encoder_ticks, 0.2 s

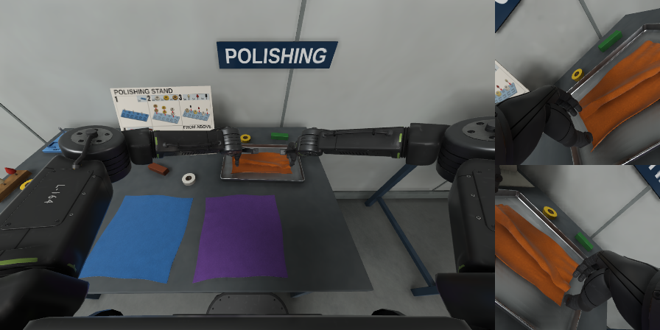R joints 99 39 -121 96 53 -48 79, 600 -178 75, 0 0 -100, 100 -1 0, 32, tips 13 17 104, 18 61 105, 4 62 105, -10 62 102, -23 63 91. L joints 87 21 -105 87 49 -63 82, 607 41 74, 0 0 -100, -100 -2 0, 38, tips 13 -13 105, 18 -63 105, 4 -64 106, -11 -63 102, -23 -65 92. Torso joints 749. Base. Head 0 48. Camera 134 -1 567, 67 0 -75, 0 -100 0
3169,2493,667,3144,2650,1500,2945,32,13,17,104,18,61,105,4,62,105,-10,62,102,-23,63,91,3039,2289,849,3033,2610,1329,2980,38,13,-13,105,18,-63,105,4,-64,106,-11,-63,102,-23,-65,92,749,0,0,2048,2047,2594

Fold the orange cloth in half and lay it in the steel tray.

3148,2492,669,3164,2609,1479,2999,29,13,18,104,18,60,105,3,62,105,-10,61,102,-23,63,91,3015,2297,839,3065,2569,1316,3030,24,13,-23,105,18,-58,105,4,-58,106,-11,-58,102,-23,-61,92,749,0,0,2048,2047,2594
